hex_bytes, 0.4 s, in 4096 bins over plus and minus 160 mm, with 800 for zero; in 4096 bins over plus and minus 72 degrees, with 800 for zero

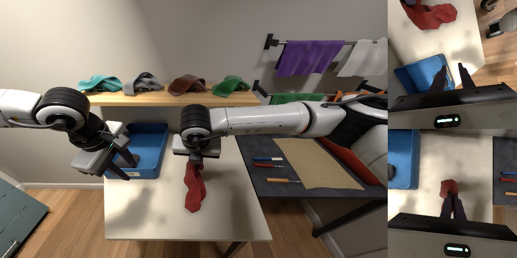R 14 389 307, 5 93 37, 99 0 -11, 7. L -212 364 251, 4 98 20, -18 21 -96, 38. Base. Head 0 38. Camera 576, 0 61 79, 100 0 0

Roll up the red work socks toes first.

8D0823A7C800800800F1B800800800800800800B4D800800800800800
